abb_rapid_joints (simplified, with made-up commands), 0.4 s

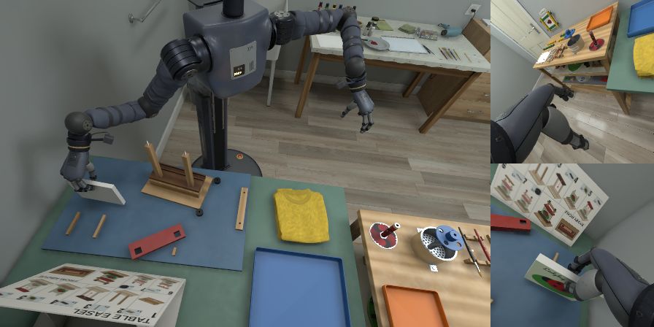R joints -34 15 85 115 47 -83 -10, 97 -652 164, 0 0 -100, 63 -77 0, 10, tips 16 33 124, 24 58 126, 7 59 125, -10 43 56, -22 42 51. L joints 92 77 -102 124 54 -58 57, 489 317 239, 0 0 -100, -100 1 0, 92, tips 15 7 124, 24 -100 125, 6 -101 125, -10 -40 66, -21 -39 60. Torso joints 723. Base. Camera 764 -553 922, -44 42 -80, 63 78 6
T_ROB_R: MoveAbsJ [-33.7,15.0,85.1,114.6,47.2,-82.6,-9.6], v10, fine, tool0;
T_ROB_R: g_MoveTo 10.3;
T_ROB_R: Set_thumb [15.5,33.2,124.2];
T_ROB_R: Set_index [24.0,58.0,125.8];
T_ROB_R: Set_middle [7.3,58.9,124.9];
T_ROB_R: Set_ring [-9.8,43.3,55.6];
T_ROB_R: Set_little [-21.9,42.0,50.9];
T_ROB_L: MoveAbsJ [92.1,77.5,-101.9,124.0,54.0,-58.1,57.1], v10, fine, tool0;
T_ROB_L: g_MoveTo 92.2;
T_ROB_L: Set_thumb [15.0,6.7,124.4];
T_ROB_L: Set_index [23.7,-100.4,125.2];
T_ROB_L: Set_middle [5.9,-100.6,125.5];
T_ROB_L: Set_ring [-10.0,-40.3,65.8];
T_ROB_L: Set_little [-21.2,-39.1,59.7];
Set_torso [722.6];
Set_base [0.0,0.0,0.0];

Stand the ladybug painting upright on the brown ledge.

T_ROB_R: MoveAbsJ [-33.0,16.0,83.3,115.1,46.6,-82.9,-8.9], v20, fine, tool0;
T_ROB_R: g_MoveTo 0.0;
T_ROB_R: Set_thumb [18.5,58.6,114.2];
T_ROB_R: Set_index [21.2,44.0,120.4];
T_ROB_R: Set_middle [5.5,47.5,119.4];
T_ROB_R: Set_ring [-9.9,43.0,55.6];
T_ROB_R: Set_little [-21.4,41.7,51.1];
T_ROB_L: MoveAbsJ [92.0,76.8,-101.8,123.7,54.0,-58.2,57.2], v50, fine, tool0;
T_ROB_L: g_MoveTo 91.6;
T_ROB_L: Set_thumb [15.3,6.0,124.2];
T_ROB_L: Set_index [23.6,-100.5,125.7];
T_ROB_L: Set_middle [5.9,-101.0,125.3];
T_ROB_L: Set_ring [-10.0,-40.4,65.7];
T_ROB_L: Set_little [-21.7,-39.2,59.1];
Set_base [-0.6,0.0,-1.4];
